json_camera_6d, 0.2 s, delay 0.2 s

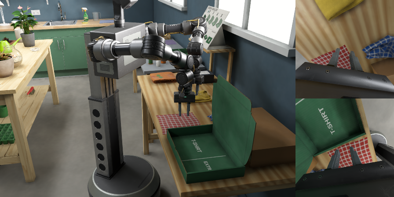R 198 83 1521, 3 94 35, -100 1 5, 32. L 295 -36 1789, 2 91 41, 85 20 -48, 32. Base. Camera 1658, -2 -91 -41
{"right": {"position": [0.198, 0.083, 1.521], "rotation": [-0.048, 0.351, -0.935, -0.999, 0.008, 0.054], "gripper": 0.032}, "left": {"position": [0.295, -0.036, 1.789], "rotation": [0.519, -0.363, 0.774, 0.855, 0.199, -0.480], "gripper": 0.032}, "base": [0.000, 0.000, 0.000]}

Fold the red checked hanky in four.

{"right": {"position": [0.234, 0.098, 1.552], "rotation": [0.025, 0.297, -0.954, -0.999, 0.041, -0.014], "gripper": 0.032}, "left": {"position": [0.285, -0.006, 1.788], "rotation": [0.276, -0.402, 0.873, 0.961, 0.095, -0.261], "gripper": 0.032}, "base": [0.000, 0.000, 0.000]}
